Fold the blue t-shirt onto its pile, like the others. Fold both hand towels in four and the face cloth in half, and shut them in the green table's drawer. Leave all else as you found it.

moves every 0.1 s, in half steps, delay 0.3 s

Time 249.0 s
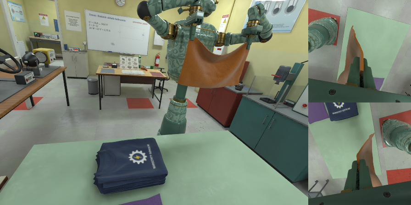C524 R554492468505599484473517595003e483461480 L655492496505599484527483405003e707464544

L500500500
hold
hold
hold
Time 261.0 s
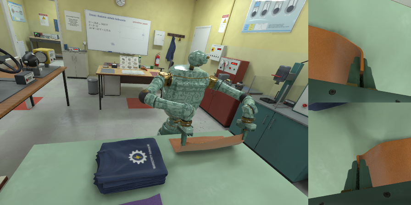C524 R563637413506598481474520594003e498584461 L676636444506598480527479406003e706584521

R516510442496502499500 L516512442494500497500
R512506451494500499500 L512508451
R510502465 L510502465
R505498481 L505498481
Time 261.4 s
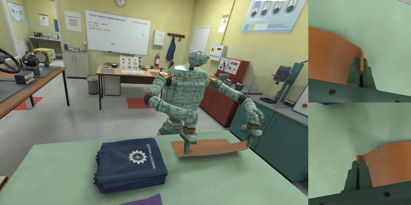C524 R567641401506598479474522594003e506586458 L680640432506597478527478406003e700586514

hold
hold
hold
hold
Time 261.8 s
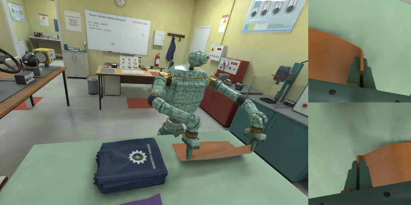C524 R568642394506597477473524593003e513586456 L681641426507597477527476407003e695586509

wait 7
R500502500
R500512502 L500510502
R500524502 L500524502
R497534504 L499536504
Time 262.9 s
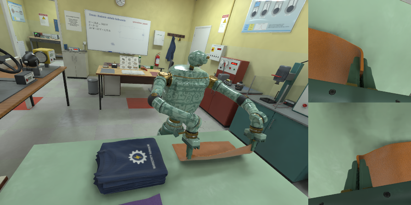C524 R568642394507597477473524593003e513586456 L681641426507597477527476407003e695586509

R497538508 L499538508
R496530511496502499500 L498530512496500499500
R493518517494502499500 L497516518492498499500
R491508529490500496500 L493508529490500496500
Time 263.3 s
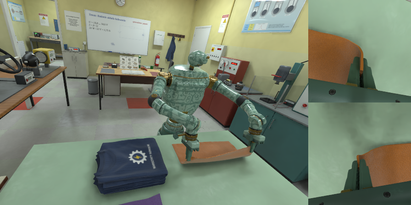C524 R568647394506597477473524593003e513589457 L681646426507597477527476407003e694589509

R487504540489500496500 L489504541489500496500
R484502546488500498500 L488502547489500496500
R486502548490500498500 L488500549488500498500
R486500544490500496500 L488500547490500498500
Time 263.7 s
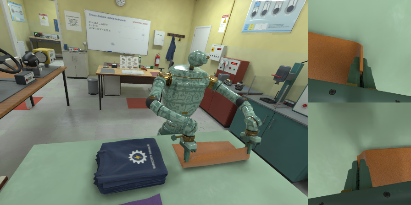C524 R567652398508596473474528593003e509592459 L680650430508596473526472408003e697592514

R487500542490500496500 L489500543490500496500
R487500540490502498500 L489500541490500496500
R487500540490502498500e465498516 L489500541490500496500
R487500540490500498500 L489498541490500496500e521498532
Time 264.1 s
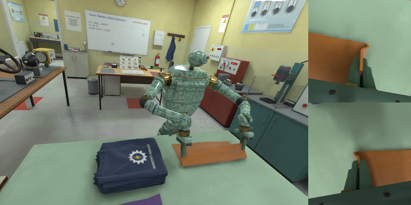C524 R565652408510593466475536590003e498594463 L677651439510593465526464410003e704595524

R489500541490500498500 L489498541490500496500e519496532
R490500535492500499500 L492498533492500499500
R492498523492500497500 L494498523494500499500
R496498511 L496500511496500499500
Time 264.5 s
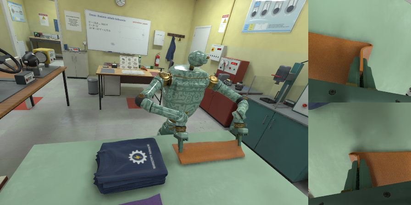C524 R562652416512591459476543587003e490595467 L675651448512590459525457413003e708595531

R497500504 L499500504
hold
hold
hold
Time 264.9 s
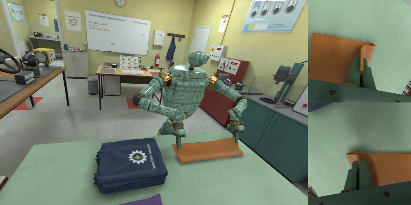C524 R561652422513588455476547585003e486595470 L673651453513588455524453415003e710595535

R500498500
hold
hold
hold
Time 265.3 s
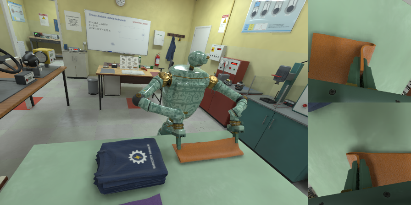C524 R561652422513588455476547585003e486595470 L673651453513588455524453415003e710595535

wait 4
R498500510 L503500505
R499502520500500502500 L505502509
R499506530502500502500 L506506513502498500500
R500510536e494494501 L506510515
R497514540502500500500e494484497 L505514519502500500500
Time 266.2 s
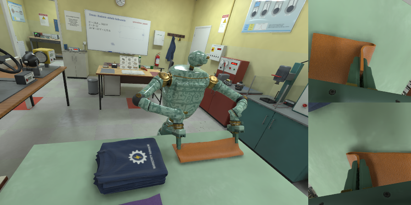C524 R561652422513588455476547585003e486595470 L674651453513588455524453415003e711595536

R498514538504500501500e497478493 L503516521502500500500
R500516536e501478492 L502518523502500500500
R499518532e506474489 L500520522502500500500
R497522532e507466485 L496522524
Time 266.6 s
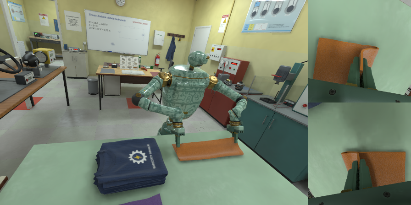C524 R561654430512589456476546586003e485594470 L674653456512589456525454415003e711596538

R493524527e511460482 L494524525
R494522521e515460482 L494522523e503498507
R493516515e515466484 L495516517e504488501
R494508509e510480490 L499508508e502490498
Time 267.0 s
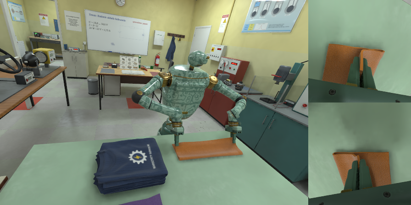C524 R560658437512590458476544586003e485588468 L674658461512590457525456414003e712597541

hold
R500500500500500502500
L500498502
hold
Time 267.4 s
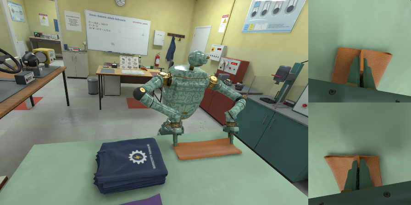C524 R559662440512590458476544587003e488581465 L673661465512590457525456414003e713596542

R498500500500500500516 L500500502500500500516
L500500500
R500498502
hold
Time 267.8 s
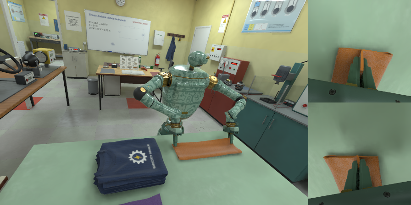C524 R559662440512590458476544587003e488581464 L673661465512590458525456414003e713596542

hold
hold
R498500514504500501500 L496498513504500501500
R493498529508500501500 L491498529510500502500
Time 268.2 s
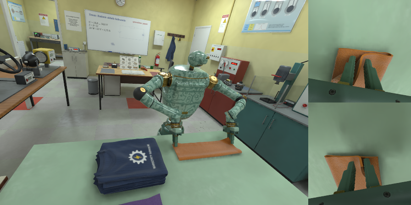C524 R559662440512590458476543587019e488581465 L673661465512590458525456414019e713596542

R486492544515500505500 L486492544517500505500
R483486552523500506500 L485486552521500506500
R489474541523500506500 L489474541521500506500
R496462522517500505500 L494464523519500505500
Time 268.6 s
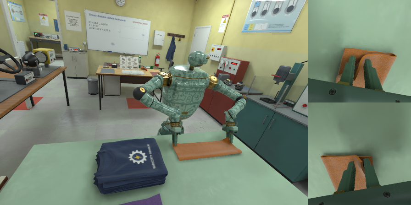C524 R558662444511592462475540588019e487581465 L672661469511592462526460412019e713596542

R499456506513500504500e501466496 L499456508513500504500
R498452500511500504500 L500452500511500504500
R501448496510500504500 L501446494510500504500
R503444492510500502500 L502444490510500502500
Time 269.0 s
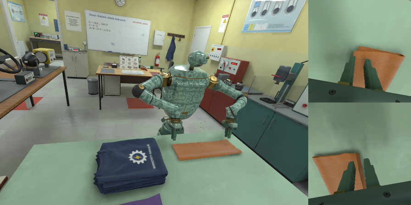C524 R556656451507597475474526593019e485577466 L670655476507597475527474407019e714592542

R505440483510500502500 L505440485510500502500
R506438477508500503500 L506438479508500503500
R508446479506500503500 L506446477506500503500
R507458483506500501500 L505460481506500501500e495474479
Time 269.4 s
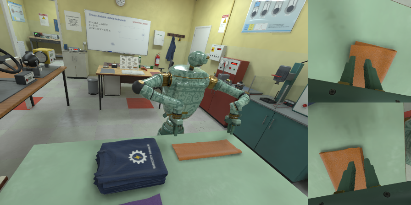C524 R557645450505598482474518595019e485571465 L671644474505598482527481406019e715587540

R504478489 L502478488
R501492496
hold
hold
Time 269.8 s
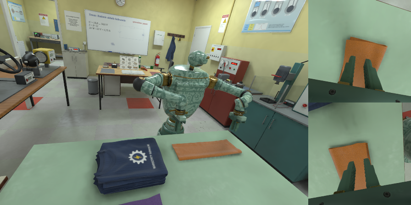C524 R558635445504599487473514595019e486565465 L672634470504599486527486405019e714581535

R496494501 L490498496500508500503
R490488500498500500504 L481498491502516500506
R486482500 L469500482504524499500
R484480499498500500503 L461500479504530499505
R484478501498500500500 L457502476504532499500
